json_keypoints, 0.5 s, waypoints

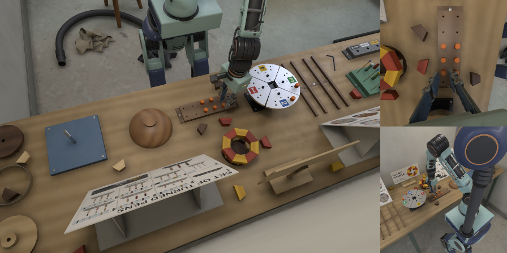R 438 50 882, -1 0 -100, -97 -26 1, 28. Base. Camera 855 -318 1662, -40 22 -89, 34 94 8
{"arm": {"points": [439.0, 50.4, 1002.0, 461.1, 56.2, 881.8, 415.0, 43.9, 882.3]}, "base": [0.0, 0.0, 0.000]}

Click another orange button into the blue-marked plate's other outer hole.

{"arm": {"points": [439.0, 50.8, 983.0, 461.6, 56.5, 862.8, 415.5, 44.1, 863.1]}, "base": [0.0, -0.1, 0.000]}
